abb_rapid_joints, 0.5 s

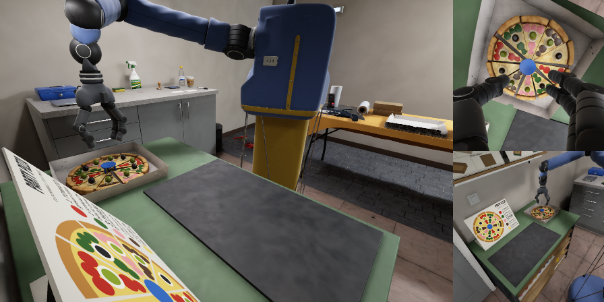R joints 119 59 -126 105 -76 10 -42, 720 -484 138, 2 -1 -100, -100 9 -2, 68, tips 0 -46 176, 15 44 178, -15 44 178. Torso joints 696. Base. Camera 1193 135 394, -85 -32 -41, -36 93 2
MoveAbsJ [118.6,59.1,-125.7,104.9,-75.6,9.8,-42.5], vmax, fine, tool0;
g_MoveTo 67.7;
Set_thumb [0.0,-45.9,176.4];
Set_index [15.2,44.5,178.0];
Set_middle [-15.2,44.2,177.9];
Set_torso [695.8];
Set_base [0.0,0.0,0.0];

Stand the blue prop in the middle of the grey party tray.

MoveAbsJ [122.0,61.1,-123.3,113.3,-79.6,11.0,-36.3], vmax, fine, tool0;
g_MoveTo 68.0;
Set_thumb [0.0,-45.4,176.4];
Set_index [15.2,44.1,178.0];
Set_middle [-15.2,43.7,178.0];
